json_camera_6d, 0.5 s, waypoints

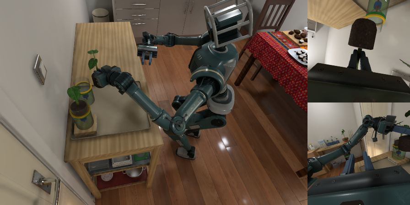R -39 -214 959, -3 78 -63, -100 -8 -5, 26. L -267 -147 868, -70 -30 65, -69 51 -51, 11. Base. Camera 870, 8 -64 -77
{"right": {"position": [-0.039, -0.214, 0.959], "rotation": [0.091, -0.625, -0.775, -0.995, -0.082, -0.050], "gripper": 0.026}, "left": {"position": [-0.267, -0.147, 0.868], "rotation": [0.178, 0.806, 0.564, -0.693, 0.510, -0.510], "gripper": 0.011}, "base": [0.000, 0.000, 0.000]}

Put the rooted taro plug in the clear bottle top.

{"right": {"position": [-0.039, -0.214, 0.959], "rotation": [0.091, -0.626, -0.775, -0.995, -0.082, -0.050], "gripper": 0.026}, "left": {"position": [-0.380, -0.185, 0.895], "rotation": [0.208, 0.759, 0.617, -0.492, 0.626, -0.605], "gripper": 0.009}, "base": [0.000, 0.000, 0.000]}
